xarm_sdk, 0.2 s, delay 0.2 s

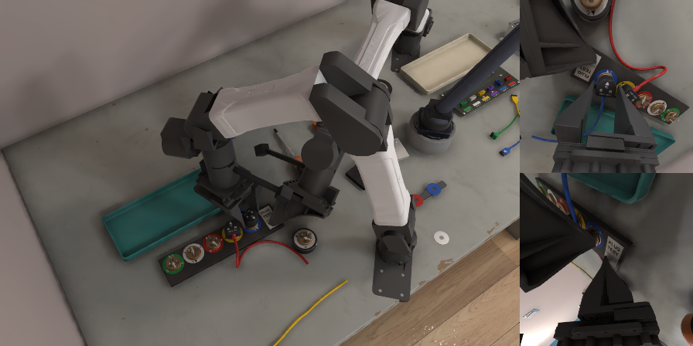R 301 296 19, 25 68 -69, -24 -65 -72, 0. L 349 306 36, -14 8 -99, 47 88 1, 38. Camera 231 762 864, 12 -56 -82, -98 -21 0
right.set_servo_cartesian([301.5, 295.6, 19.5, -134.0, 0.0, -20.1])
right.set_gripper_position(0)
left.set_servo_cartesian([348.5, 305.8, 36.1, 179.4, -9.2, 152.1])
left.set_gripper_position(436)

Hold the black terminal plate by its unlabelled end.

right.set_servo_cartesian([301.5, 295.4, 19.6, -134.1, 0.0, -20.1])
left.set_servo_cartesian([349.6, 305.9, 57.6, 179.4, -8.8, 152.4])
left.set_gripper_position(439)
